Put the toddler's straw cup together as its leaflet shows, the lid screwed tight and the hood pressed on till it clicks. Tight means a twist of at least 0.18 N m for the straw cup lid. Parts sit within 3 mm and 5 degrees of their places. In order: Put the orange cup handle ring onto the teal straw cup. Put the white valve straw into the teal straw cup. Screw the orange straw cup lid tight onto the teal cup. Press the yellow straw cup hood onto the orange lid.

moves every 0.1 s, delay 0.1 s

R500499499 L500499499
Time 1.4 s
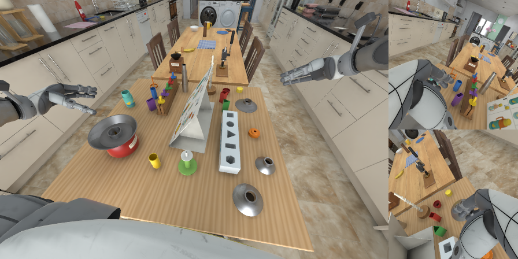C550 R585562364421554529554539574104t509490633i525612635m507613635r489613631e639582271 L409573345575554537543502410104t509510633i525388635m507387635r489387631e360602238 E512550

hold
Lr499511501
Lr499545493
Li501500500r500562468
Lr501551444
Lr502522452
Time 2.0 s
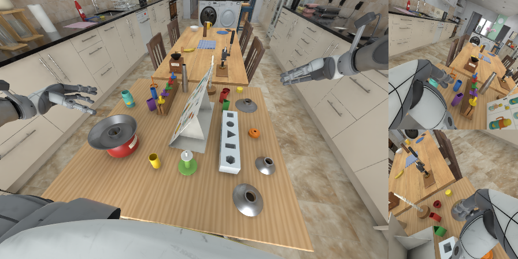C550 R585562364421554529554539574104t509490633i525612635m507613635r489613631e639582271 L409573345575554537543502410104t509510633i525388635m507387635r487446609e360601238 E512550

hold
Lr500499492
hold
hold
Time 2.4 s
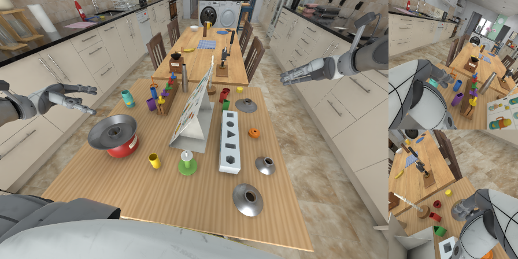C550 R585562364421554529554539574104t509490633i525612635m507613635r489613631e639582271 L409573345575554537543502410104t509510633i526388635m507387635r489456571e360601238 E512550

Rr500489501
Rr499455493
Ri501500500r499438468
Rr500450443
Rr500479452
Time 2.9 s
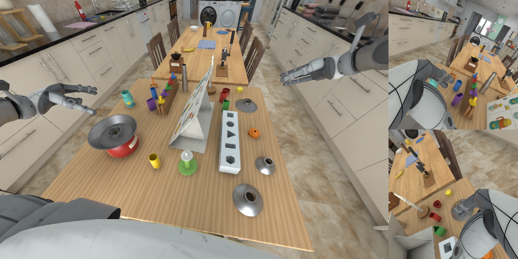C550 R585562364421554529554539574104t509490633i525612635m507613635r488554609e639582271 L409573345575554537543502410104t509510633i526388635m507387635r489456571e360601238 E512550

hold
Rr501500493
hold
L501498499500500499500
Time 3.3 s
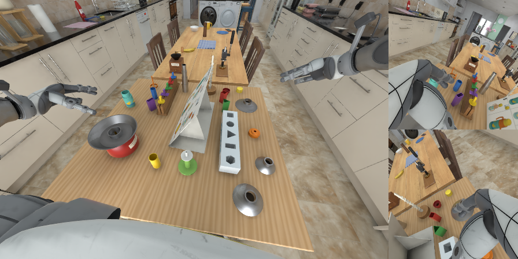C550 R585562364421554529554539574104t509490633i526612635m507613635r489544572e639582271 L409573345575554537543502410104t509510633i526388635m507387635r489456571e360601238 E512550

L504496499500500497500
L508493499500500492500e500500502
L512488499499501486500e499499502
L515482500498501480500e499499504
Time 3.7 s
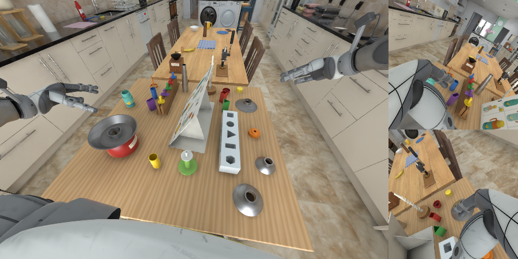C550 R585562364421554529554539574104t509490633i526612635m507613635r489543571e639582271 L412570345582545536542496409104t509510633i526388635m507387635r489456571e360601239 E512550

L517477500498501474500e500499505
L518473500496502468500e500500505
L517468500493503463500e500500506
L513464502490503457500e500500507
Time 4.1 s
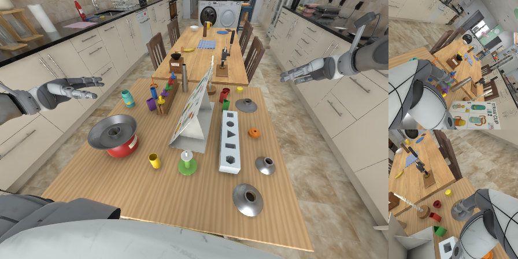C550 R585562364421554529554539574104t509490633i526612635m507613635r489543571e639582270 L420556345595506532532471410104t509510633i526388635m506387635r489456571e360601241 E512550

L507461504487503452500e500501508
L500461506483504448500e500501508
L491463510479505444500e500500508
L482468516476506440500e500501509
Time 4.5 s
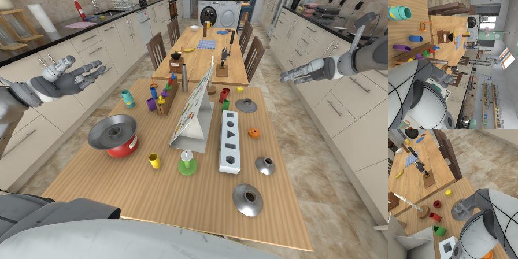C550 R585562364421554529554539574104t509490633i526612635m507613635r489543571e639582270 L420537349576445534490438422104t509510633i526388635m506387635r489456571e359600244 E512550

L475476523472507437500e500500511
L471486529469508435500
L470496534467509434500
L471508538465509434500
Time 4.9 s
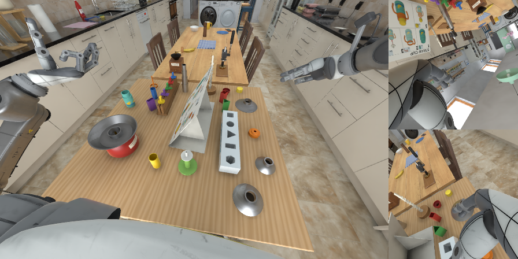C550 R585562364421554529554539574104t509490633i526612635m507613635r489543571e639582270 L405530363511423563423453456104t509510633i526388635m506387635r489456571e359599249 E512550

L477519540464509434500
L485528539463509434500
L494534537463508436500
L504538533463506439500e496485523
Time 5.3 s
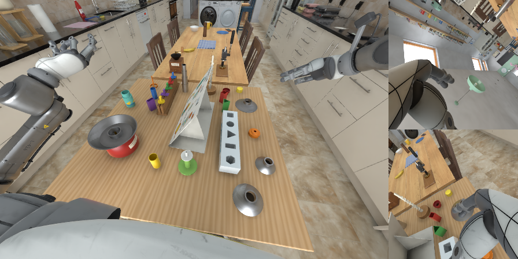C550 R585562364421554529555539574104t509490633i526612635m507613635r489543571e639582270 L396543383471482594407527476104t509510633i526388635m506387635r489456571e358596257 E512550

L512541528464504442500e496483524
L517541521464500446500e496481524
L520541515464497450500e496480523
R501499498 L522540508465494454500e497479522
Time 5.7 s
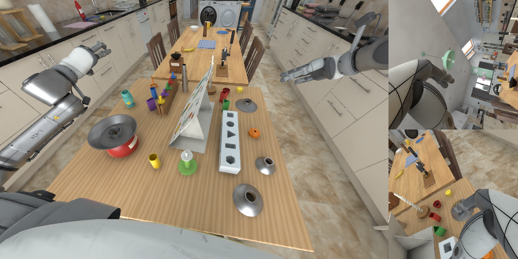C550 R585562364421554529555539574104t509490633i526612635m507613635r489543571e639582270 L403565393488553584451570449104t509510633i526388635m506387635r489456571e356588267 E512550

L521538502466491459500e497479520
L519536497468489464500e498479518
L517534493470487469500e498480516
L514530490473486475500e498480514
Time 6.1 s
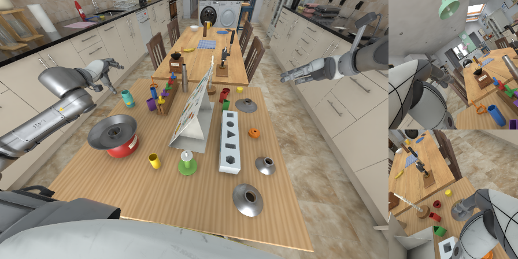C550 R585562364421554529554539574104t509490633i526612635m507613635r489543571e639582270 L413584391518585549499550414104t509510633i526388635m507387635r489456571e355581274 E512550

L510527488475486480500e499483513
L507523488478486483500e499485510
L506519488481487487500e500487510
L504515489485489491500e501490509
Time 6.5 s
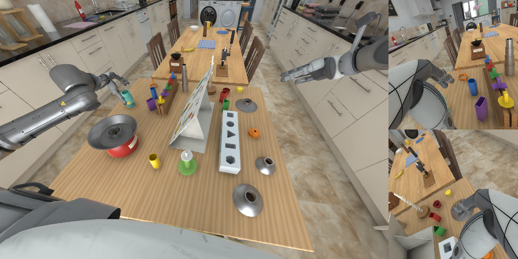C550 R585562364421554529554539574104t509490633i526612635m507613635r489543571e639582270 L417595385535590525528515405104t509510633i526388635m507387635r489456571e355574278 E512550

L502510490489491494500e501492507
L501507492492494496500e501494506
L501503495495497498500e501497505
Le501499504
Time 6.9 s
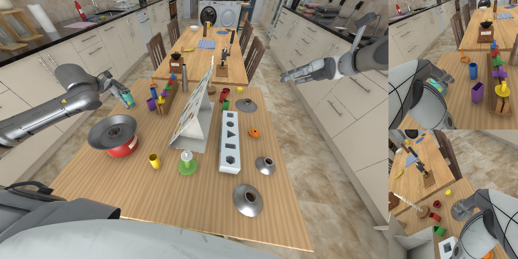C550 R585562364421554529554539574104t509490633i526612635m507613635r489543571e639582270 L418599382539591517539500408104t509510633i526388635m506387635r489456571e355572279 E512550

L500499499
L500499499500500500500
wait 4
L501498498
hold
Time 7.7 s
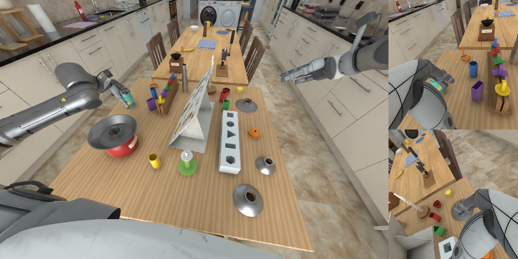C550 R585562364421554529554539574104t509490633i526612635m507613635r489543571e639582270 L418599382539591516539500408104t509510633i526388635m506387635r489456571e355571279 E512550

hold
hold
R499499499
R496498499500499501500
R490496500500497504500e498498504
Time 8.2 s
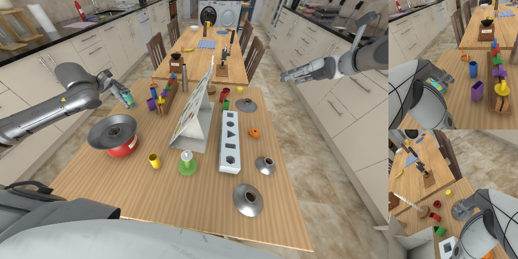C550 R584561364421554529554539575104t509490633i526612635m507613635r489543571e639582271 L418599382539591516539500408104t509510633i526388635m507387635r489456571e355571279 E512550

R482493501501496507500e498499504
R475490500501494510500e496498507
R468486500500492513500e495498510
R462482500499492517500e494497512
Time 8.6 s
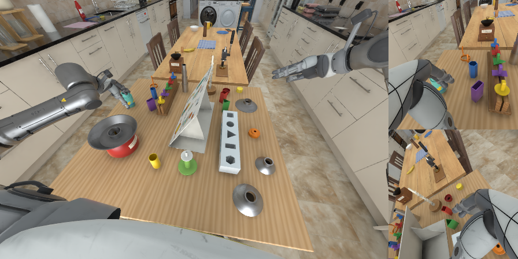C550 R573557364412542521541545579104t509490633i526612635m507613635r489543571e638581273 L418599382539591516539500408104t509510633i526388635m507387635r489456571e355572279 E512550

R458479500498491520500e493497513
R456474499497490523500e491494516
R456469500494491527500e490494517 L500499498
R458465502492492530500e489493518
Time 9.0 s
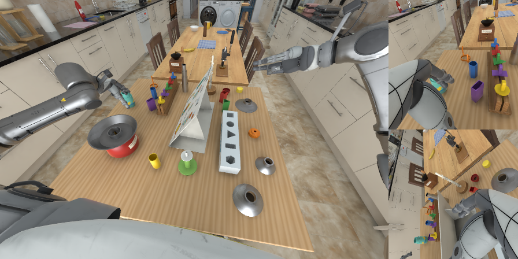C550 R553545364401510507512559580104t509490633i526612635m507613635r489543571e634578280 L418599382539591516539500408104t509510633i526388635m506387635r489456571e355571279 E512550

R460462505489493532500e488493519
R465460510485494533500e487491520
R472461518481497535500e486490520
R478464528477500535500e485490520
